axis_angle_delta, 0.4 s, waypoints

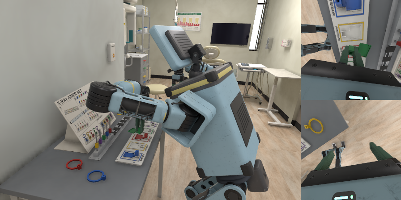R 384 -389 172, 0 0 -100, 1 -100 0, 110. L 340 167 95, 1 2 -100, 100 1 1, 15. Base. Camera -206 967 605, 49 -81 -33, -85 -53 3

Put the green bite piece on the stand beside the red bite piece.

right position: 0.0 0.0 0.0; rotation: 0.93 -0.32 0.17 0.1
left position: 1.5 -10.8 -0.6; rotation: -0.06 0.01 1.00 11.9; gripper: 0.0
base: 0.0 0.0 0.0
